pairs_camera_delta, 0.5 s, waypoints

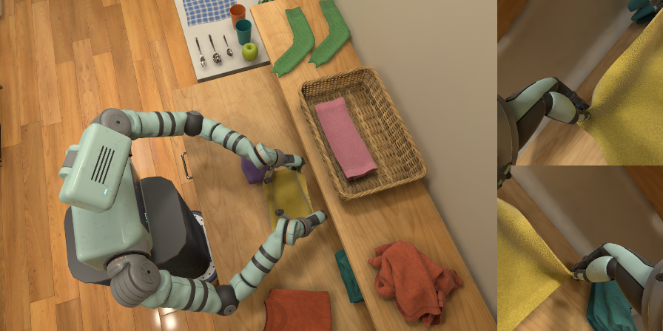R 246 192 1250, 29 26 92, 86 -49 -13, 0, tips 13 39 104, 19 44 106, 5 39 104. L 186 11 1346, 31 32 90, -94 25 23, 0, tips 10 -30 105, 17 -42 105, 4 -43 106. Base. Camera 2130, -4 -38 -93

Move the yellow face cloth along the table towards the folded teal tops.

R: position x=-49 y=+15 z=-3 rotation rx=+3.2 ry=+6.3 rz=-2.6 thumb thumb_x=+3 thumb_y=+24 thumb_z=-12 index index_x=-4 index_y=-18 index_z=-8 middle middle_x=-1 middle_y=-6 middle_z=-3 | L: position x=-44 y=+12 z=-4 rotation rx=+0.5 ry=+3.1 rz=-1.2 grip=-1 thumb thumb_x=+6 thumb_y=-29 thumb_z=-13 index index_x=-1 index_y=+17 index_z=-9 middle middle_x=+1 middle_y=+11 middle_z=-6 | base forward=+0 left=+0 turn_left=+0.0
